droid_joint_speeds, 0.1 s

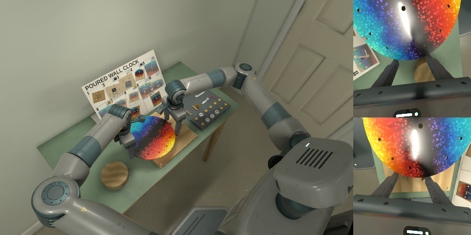R joints 83 35 -83 109 -95 95 -5, 573 -152 76, 1 -1 -100, 98 -21 1, 81. L joints 98 24 -104 94 -84 79 -33, 626 91 76, -1 1 -100, -98 21 1, 81. Torso joints 649. Base. Camera 198 318 980, 35 -47 -81, -73 -68 8

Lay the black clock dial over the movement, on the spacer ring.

[-0.04, 0.39, 0.06, 0.25, 0.01, -0.01, 0.33, 0.37, -0.07, -0.47, 0.08, -0.49, 0.01, 0.07, -0.49, 0.37, 0.000, 0.000, 0.000, 0.00]
